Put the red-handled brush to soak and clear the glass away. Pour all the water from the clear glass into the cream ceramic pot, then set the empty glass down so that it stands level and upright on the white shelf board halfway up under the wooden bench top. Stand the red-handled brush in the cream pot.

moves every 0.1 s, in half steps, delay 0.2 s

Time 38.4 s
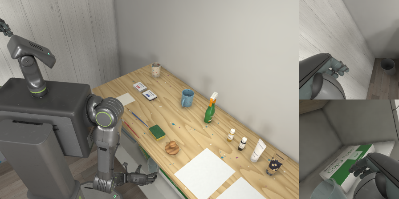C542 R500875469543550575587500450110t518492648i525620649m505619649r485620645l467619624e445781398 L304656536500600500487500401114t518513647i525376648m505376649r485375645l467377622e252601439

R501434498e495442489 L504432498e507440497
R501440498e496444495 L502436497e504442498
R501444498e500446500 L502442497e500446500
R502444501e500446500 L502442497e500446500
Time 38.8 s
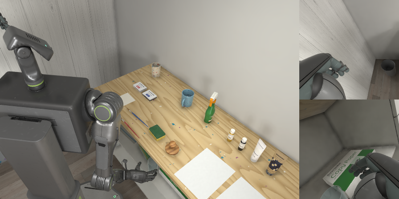C542 R499864469543550575587500450110t518492648i525620649m505619649r485620645l467619624e445772397 L304646536500600500487500401114t518513647i525376648m505376649r485375645l467377622e253591438

R502444501e500446500 L504444498e499448502
R501448498e501446503 L504446498e499448502
R501448498e501446503 L505446496e497448501
R501448498e501446503 L502446497e497448501
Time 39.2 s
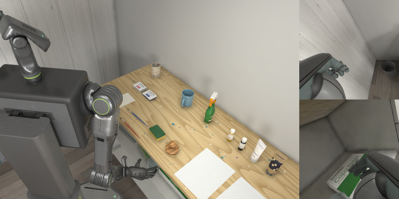C542 R499855469543550575587500450110t518492648i525620649m505619649r485620645l467619624e445763397 L304637536500600500487500401114t518513647i525376648m505376649r485375645l467377622e253582438

R501446498e500446500 L502444497e497448501
R501450498e501448506 L502448497e496450502
R501460498e506452513 L502460497e491458506
hold
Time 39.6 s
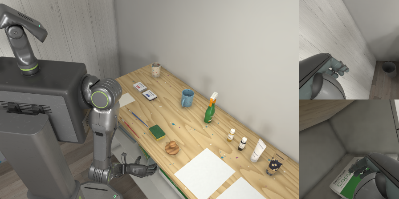C542 R499846469543550575587500450110t518492648i525620649m505619649r485620645l467619624e445754397 L304628536500600500487500401114t518513647i525376648m505376649r485375645l467377622e253573438

hold
L504494498
hold
hold
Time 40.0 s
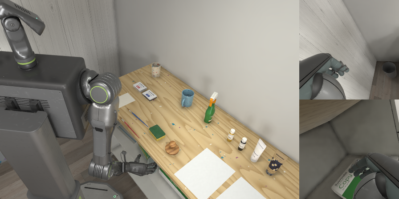C542 R499844469543550575587500450110t518492648i525620649m505619649r485620645l467619624e446750399 L304626536500600500487500401114t518513647i525376648m505376649r485375645l467377622e252570439

hold
hold
hold
Rt500499500i498501500m499486500r500493500l500499500 L502498497
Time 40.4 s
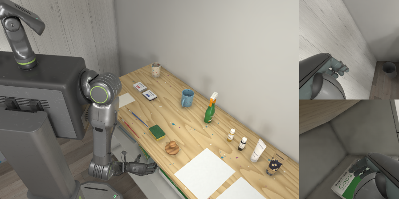C542 R499844469543550575587500450110t518492648i525620649m505619649r485620645l467619624e445750398 L304625536500600500487500401114t518513647i525376648m505376649r485375645l467377622e253570439

Rt500497499i496503499m500455484r501464495l502479506
Rt500496499i494504499m502439457r502437470l506445497
Ri495503499m502456448r503442443l508432465
Rm502481464r500470445l504457445
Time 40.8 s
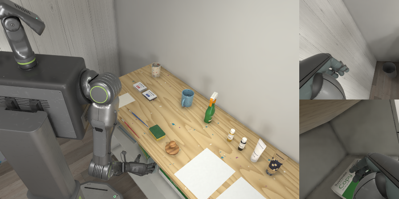C542 R499844469543550575587500450090t518489647i521623648m505571629r487578636l470590631e445750398 L304625536500600500487500401114t518513647i525376648m505376649r485375645l467377622e252570439

Rr501492472l502486457
Rm501498492r501499494
Rr501500497l501500497
R504500498499498502500m500500496r501500497l501500498
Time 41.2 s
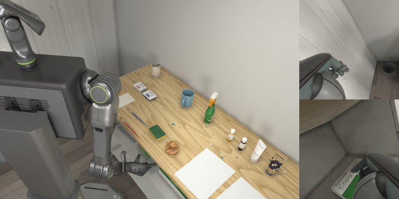C542 R499844469543550575587500450083t518487647i518624648m507552592r488547583l475545576e445750398 L304625536500600500487500401114t518513647i525376648m505376649r485375645l467377622e252570439

R511500495496492502500r500500497l500500498
R519500489492486502500t500506501i500497501r500500497l500501496
R526500483488478504500t500509501i500494501
R531498475482472505500t500511500i500491501
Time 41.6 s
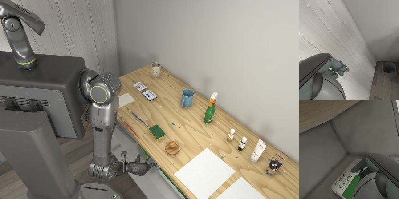C542 R500844469540552575588499453081t518489647i518623648m507552588r488547580l475546573e446750396 L304625536500600500487500401114t518513647i525376648m505376649r485375645l467377622e252570439

R534496460478466507500t500510500i500491500
R528488447477464509500t500510500i500491500
R520480431475464512500t500510500i500490500
R502470425474464517500t500510497i500490500
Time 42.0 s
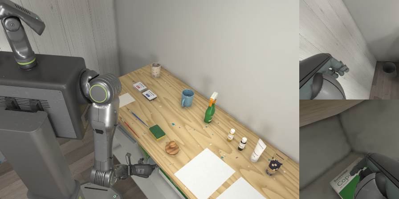C542 R505844463525562574595498470060t518503648i518611649m507552588r488547578l475546571e451747384 L304625536500600500487500401114t518513647i525376648m505376649r485375645l467377622e252570439

R482462426476464518500t500510490i500490494
R467454437482462517500t500511483i499490488
R456452454488458511500i500491484
R452450468491454506500t501506490i501491487
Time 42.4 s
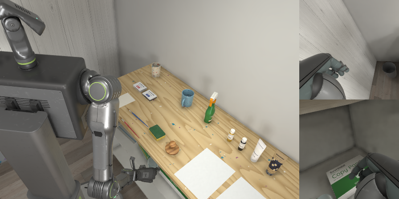C542 R502839451504574568599505489038t518518638i518595643m507552588r488547578l475546571e452738365 L304625536500600500487500401114t518513647i525376648m505376649r485375645l467377622e252570439

R451448477494452501500t502507496i502491493
R452446482497450498500t502509498i502491498
R450444485499450494500t501509499i501490499
R448440487502452494500i500495500
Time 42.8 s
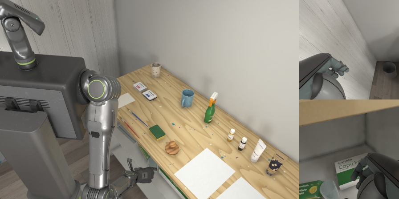C542 R493831446485577562599507515022t520527628i520583630m507552588r488547578l475546571e451730353 L304625536500600500487500401114t518513647i525376648m505376649r485375645l467377622e252570439

R446436490502452494500t500504500i500495500
R443428491504452493500t500501500i500499500
R441420492506452492500t500499499i501495498m500500499r500501499l500500499
R437408494507454493500t500498500i500498500m500500501r500500501l501500500
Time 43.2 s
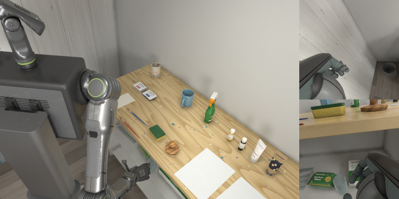C542 R483821443472577557591503542013t520534628i521577630m507552588r488547578l475546571e449723345 L304625535500600500487500401114t518513647i525376648m505376649r485375645l467377622e252570439

R436398498508456496500t500502500m500500501r500500501l500500501
R438390506508462498500t500502500i500498500l500500501
R447386518509470501500t501508497i502492496m500500497r500501497l500500497
R463390530508478506500t500501500i500500499m500501500r499500500l500500499
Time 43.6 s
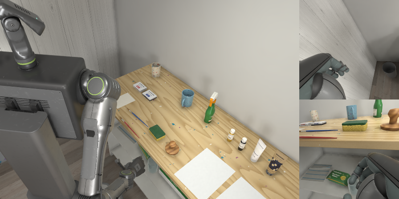C542 R472805442461577551577497563011t520535628i521575630m507551588r489548579l475546571e446715337 L304625535500600500487500401114t518513647i525376648m505376649r485375645l467377622e252570439

R481402543506484509500t500500501i499503501m500500501r500500501
R498418557504488512500
R513434567503492514500
R524446579501494513500
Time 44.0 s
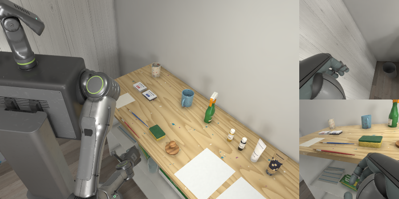C542 R466788448453574549570497571009t521537628i521575629m507552588r488548579l474546570e446711334 L304625535500600500487500401114t518513647i525376648m505376649r485375645l467377622e252570439

R531454591501494510500
R532458603498494503500
R531460615496496495500
R527462617492500483500
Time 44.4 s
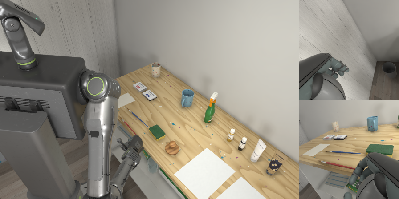C542 R470779462447571547567502574009t521536628i521575630m507552589r489548579l474546570e460718339 L304625535500600500487500401114t518513647i525376648m505376649r485375645l467377622e252570439

R520464610489506473500
R513468593483514467500
R506474569480520469500
R503482545477524473500
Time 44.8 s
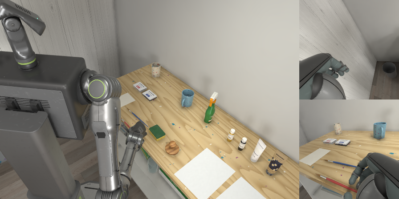C542 R474774481456579543568498573009t521536628i521575630m507552589r489548579l474546570e463731354 L305625536500600500487500401114t518513647i525376648m505376649r485375645l467377622e252570439

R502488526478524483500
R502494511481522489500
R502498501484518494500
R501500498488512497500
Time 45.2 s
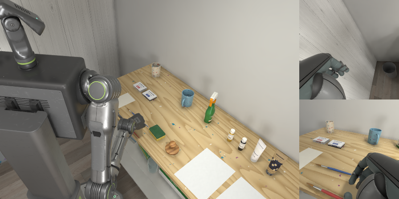C542 R475772487471588537577498564009t521536628i521575630m507552589r489548579l474546570e448739368 L304625536500600500487500401114t518513647i525376648m505376649r485375645l467377622e252570439

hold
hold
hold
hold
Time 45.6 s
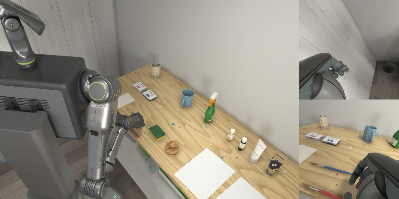C542 R475772487475591534580500560009t521536628i521575630m507552589r489548579l474546570e443741372 L304625536500600500487500401114t518513647i525376648m505376649r485375645l467377622e253570439

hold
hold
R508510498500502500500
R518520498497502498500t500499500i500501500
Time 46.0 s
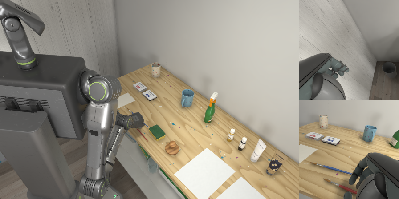C542 R475772487475591533580500560009t521536628i521575630m507552589r489548579l474546570e443741372 L304625536500600500487500401114t518513647i525376648m505376649r485375645l467377622e252570439

R536532493493504496500
R549538492491504492500i500501500
R550546490491504492500
R539550492492504494500
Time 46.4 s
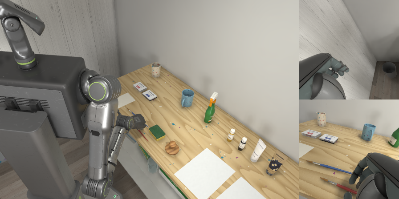C542 R479776486477592531581500559010t521536628i521576630m507552589r489548579l474546570e449741372 L304625536500600500487500401114t518513647i525376648m505376649r485375645l467377622e252570439

R523548494
R511540495
R504532498
R502526497
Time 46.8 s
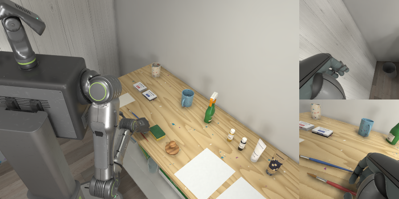C542 R484785485480594528582500557011t521536628i521576630m507552589r489548579l474546570e454741371 L305625536500600500487500401114t518513647i525376648m505376649r485375645l467377622e252570439

hold
R502508497
hold
hold
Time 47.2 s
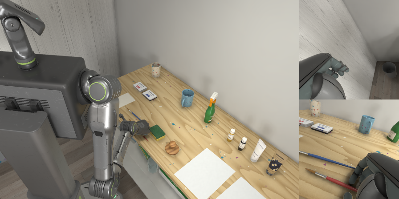C542 R484788485480594528582500557010t521536628i521576629m507552589r489548579l474546570e453741371 L304625536500600500487500401114t518513647i525376648m505376649r485375645l467377622e252570439

Rt500502500i500499500
Rt500505500i501495500
hold
Ri500495500
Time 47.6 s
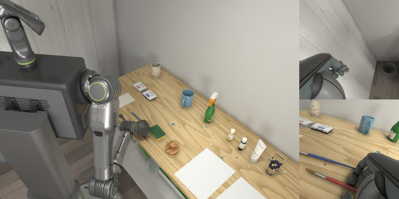C542 R484788485480594528582500557008t521538628i521574629m507551588r489548579l474546570e453741371 L304625536500600500487500401114t518513647i525376648m505376649r485375645l467377622e252570439

Ri500496500
Ri500496500
Rt499502500i500496500
Rt499503500i500496500
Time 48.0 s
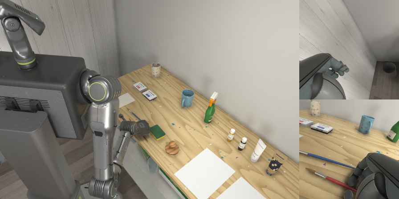C542 R484788485480594528582500557002t521541628i522569629m507551588r489548579l474546570e453741371 L304625536500600500487500401114t518513647i525376648m505376649r485375645l467377622e252570439

Rt500504500i501496500
Ri501495500
Rt500504500
Rt500500499i500499499r500500499
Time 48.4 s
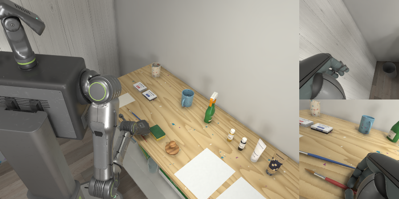C542 R485788485480594528582500557000t521544628i523565630m507551588r489548579l474546570e453741371 L304625536500600500487500401114t518513647i525376648m505376649r485375645l467377622e252570439

Rt500502499i500498498m500500497r500500497l501501498
Rm500500496r500500496l501501497
Rt500504499i500497499m500500496
Rm500500496r500500496l500500497
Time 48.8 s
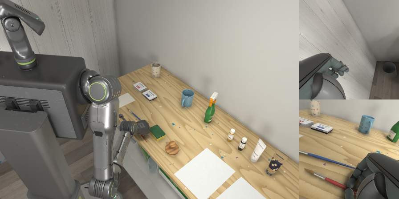C542 R485788485480594528582500557000t521544627i522564629m508552586r489548576l475547568e453741371 L304625536500600500487500401114t518513647i525376648m505376649r485375645l467377622e252570439

Rt500503499m500500496l500500497
Rm500500496r500500497
Rm500500496r499501497l500501497
hold
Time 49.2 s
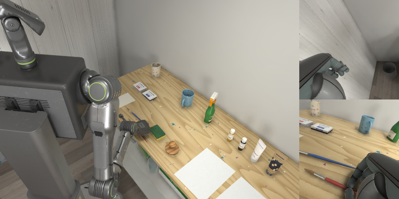C542 R484788485480594528582500557000t521544627i522564629m508552581r489548572l475547565e453741371 L304625536500600500487500401114t518513647i525376648m505376649r485375645l467377622e252570439

Rm500501498r500501498l500501498
R501496498m500501498r500501498
R501490498
R501478498r500501499
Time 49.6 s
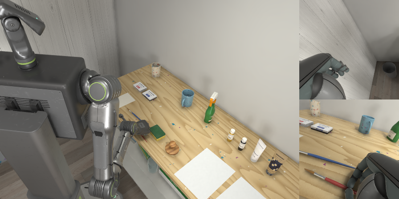C542 R484788485480594528582500557000t521544627i522564630m508553577r488549569l474549562e453741371 L304625536500600500487500401114t518513647i525376648m505376649r485375645l467377622e252570439

R501466498t500501499i500498499m500500502r500501501l501500501
R501452498m500500503r500500502l501499502
R501436498
R501434498t500502499m500500502r500500502
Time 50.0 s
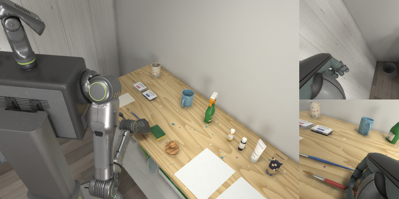C542 R484783485480594528582500557000t521544627i522564630m508553578r488550570l475548563e454741371 L304625536500600500487500401114t518513647i525376648m505376649r485375645l467377622e252570439

R501442498
R501460498
R501478498
hold
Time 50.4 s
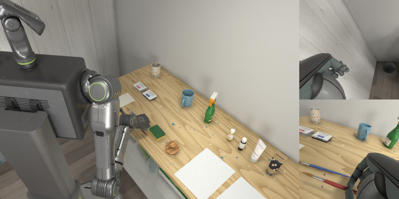C542 R484773485480594528582500557000t521544627i522564630m508552580r488550571l475548564e456742372 L304625536500600500487500401114t518513647i525376648m505376649r485375645l467377622e252570439

hold
hold
R504492505505496496500
R507486512509492494500
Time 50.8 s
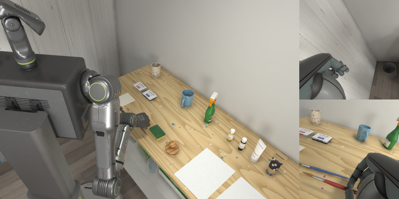C542 R484772485480594528582500557000t521544627i522564630m508552580r488550572l475548564e456742373 L304625536500600500487500401114t518513647i525376648m505376649r485375645l467377622e252570439

R509478526515488488500
R512474539518484483500
R515470561522478478500
R520470581521474473500
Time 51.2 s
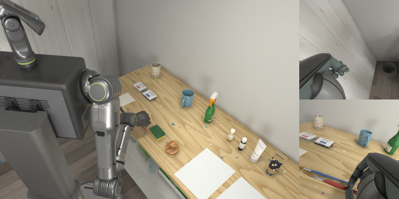C542 R485769489484593533578492562000t521544627i522564630m508552580r488550572l475548564e458742373 L304625536500600500487500401114t518513647i525376648m505376649r485375645l467377622e252570439

R525474603518472469500
R529478618515472464500l500500501
R531482629510474463500t501503499i501497498
R532482635507476461500m500500499r499500499l500500499
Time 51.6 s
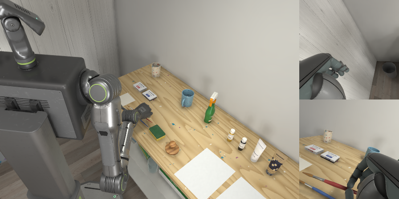C542 R489765506493591541565473571000t521544627i522564630m508552580r488550572l475548565e465746383 L304625536500600500487500401114t518513647i525376648m505376649r485375645l467377622e252570439

R533480638502480461500t501504499i501496498m500500498r499500498l500501498
R533476638500482461500r500501497
R532470635498486463500m500500498
R531464634497486462500l501500499
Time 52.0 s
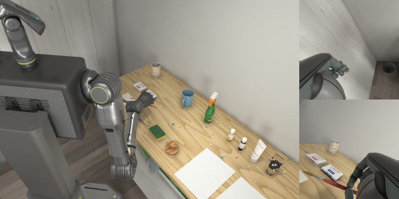C542 R495762529508590543547459578000t521544628i523564630m508552578r488550570l474549563e473751404 L305625536500600500487500401114t518513647i525376648m505376649r485375645l467377622e252570439

R527460632498488460500
R527454632498488460500
R524450629498488460500
R524446629498488460500
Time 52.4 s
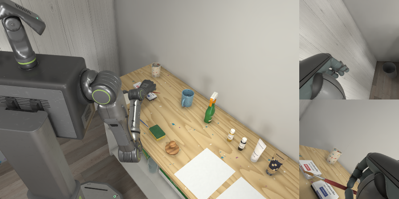C542 R501756551524587542531452582000t521544628i523564630m508552577r488551569l475549562e478751427 L305625536500600500487500401114t518513647i525376648m505376649r485375645l467377622e252570439

R522444628498488460500
R520442629498488460500
R518440628496488459500
R518442628493488459500
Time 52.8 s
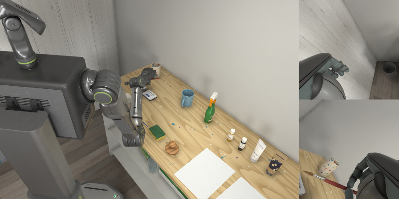C542 R506747574541580543513448584000t521544628i523564630m508552577r488551569l475549562e482747448 L305625536500600500487500401114t518513647i525376648m505376649r485375645l467377622e252570439

R517442629491488460500
R517446629490488462500
R517446632488488461500
R518448630485488461500
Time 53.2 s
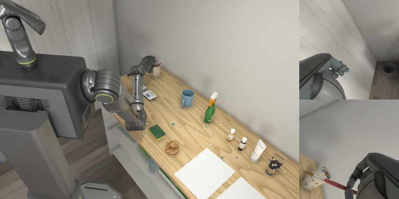C542 R509737596555572543495451587000t521544628i523564630m508552577r488551569l475549562e483739470 L305625536500600500487500401114t518513647i525376648m505376649r485375645l467377622e252570439

R521450627481488461500
R521452620476488460500
R521456605475488459500
R519462587475488459500
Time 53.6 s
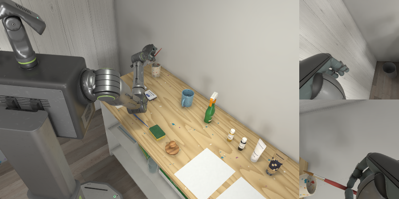C542 R513729617568562540480464591000t521544628i523564630m508552577r488551569l475549562e484726490 L305625536500600500487500401114t518513647i525376648m505376649r485375645l467377622e251571439

R514472565475488462500
R510482546477488463500
R507492526479490467500
R504498512480492472500
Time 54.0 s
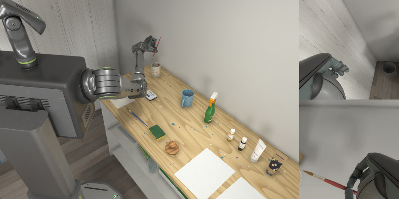C542 R516723631579550536467484593000t521544628i523564630m508552577r488551569l475549562e483713503 L305625536500600500487500401114t518513647i525376648m505376649r485375645l467377622e251571438

R503500502486494478500
R501500498490494483500t500503499i500498499
Rt500502499m500500502r500499501l500500501
Rr500499502l500499502
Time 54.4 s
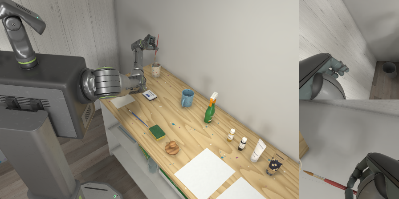C542 R517722632584542535462498593000t521544628i523564630m508552577r488551569l475549562e482711506 L304625536500600500487500401114t518513647i525376648m505376649r485375645l467377622e251571438

Rm500500503
Rr500500502
hold
hold
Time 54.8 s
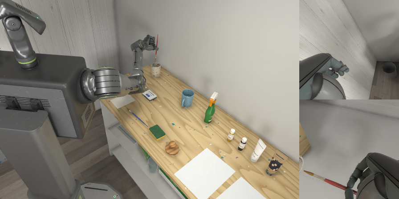C542 R516723632584540535461500592000t521544628i522564630m508552580r488549571l474548564e482711506 L305625536500600500487500401114t518513647i525376648m505376649r485375645l467377622e251571438

hold
hold
R503498495
R503496495
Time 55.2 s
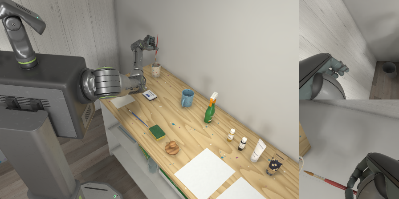C542 R516723632584540535461500592000t521544628i522564630m508552580r488550572l474548564e482711506 L304625536500600500487500401114t518513647i525376648m505376649r485375645l467377622e251571438

hold
hold
hold
R502506497
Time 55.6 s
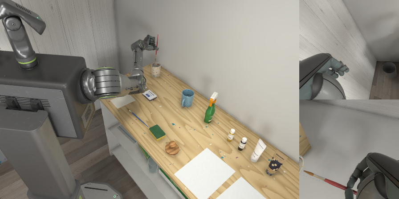C542 R517723632584541535461500592000t521544628i522564630m508552580r488550572l474548564e482711506 L305625536500600500487500401114t518513647i525376648m505376649r485375645l467377622e251571438

R501516496501500498500
R498532496502500494500
R496542495504500491500
R498552496504500491500
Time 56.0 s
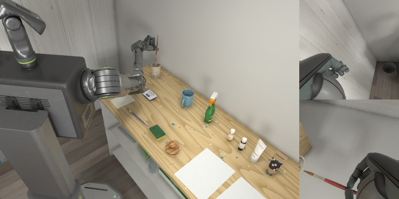C542 R516725632585540535462500592000t521544628i522564630m508552580r488550572l474548564e481712505 L305625536500600500487500401114t518513647i525376648m505376649r485375645l467377622e251571438

R499560494
R501564496
R501566496
R502562497
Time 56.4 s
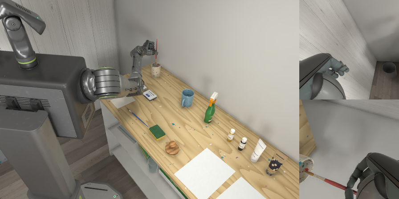C542 R516735632586535536462500592000t521544628i522564630m508552580r488550572l474548564e479714504 L304625536500600500487500401114t518513647i525376648m505376649r485375645l467377622e251571438

R502558497
R502552497
R501548496
R501540496
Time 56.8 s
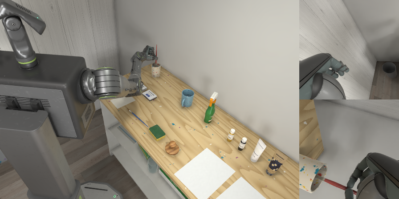C542 R516745632586535536462500592000t521544628i522564630m508552580r488550572l474548564e477714504 L305625536500600500487500401114t518513647i525376648m505376649r485375645l467377622e251571438

R501532496
R502522497
R502516497
hold
